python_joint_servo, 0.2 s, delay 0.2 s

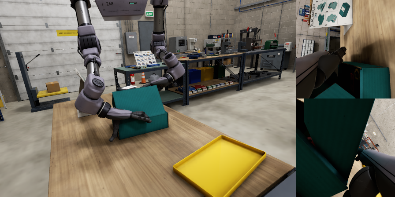R joints 24 -7 41 50 -71 -125, 453 -38 38, 18 28 -94, -24 94 24, 96, tips 15 -38 107, 29 132 105, 5 133 106, -19 133 102, -45 123 84. L joints -25 0 107 58 -72 -143, 277 101 103, 61 -32 -73, 41 91 -6, 28, tips 55 -104 74, 30 -141 101, 5 -153 102, -20 -144 98, -45 -124 83. Torso joints 680. Base. Camera 1076 -53 378, -94 15 -30, 18 98 -7
right.servo_j([0.424, -0.119, 0.712, 0.869, -1.239, -2.177])
right.gripper.move(0.096)
right.move_thumb(0.015, -0.038, 0.107)
right.move_index(0.029, 0.132, 0.105)
right.move_middle(0.005, 0.133, 0.106)
right.move_ring(-0.019, 0.133, 0.102)
right.move_little(-0.045, 0.123, 0.084)
left.servo_j([-0.443, -0.007, 1.860, 1.005, -1.250, -2.504])
left.gripper.move(0.028)
left.move_thumb(0.055, -0.104, 0.074)
left.move_index(0.030, -0.141, 0.101)
left.move_middle(0.005, -0.153, 0.102)
left.move_ring(-0.020, -0.144, 0.098)
left.move_little(-0.045, -0.124, 0.083)
torso.move(0.680)
base.move(0.000, 0.000, 0.000)

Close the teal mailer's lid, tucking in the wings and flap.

right.servo_j([0.427, -0.114, 0.708, 0.873, -1.242, -2.180])
right.move_thumb(0.016, -0.038, 0.107)
right.move_middle(0.005, 0.133, 0.105)
right.move_ring(-0.019, 0.133, 0.101)
right.move_little(-0.045, 0.125, 0.081)
left.servo_j([-0.433, -0.005, 1.820, 1.016, -1.218, -2.542])
left.move_index(0.031, -0.143, 0.098)
left.move_ring(-0.020, -0.145, 0.097)
left.move_little(-0.044, -0.122, 0.086)
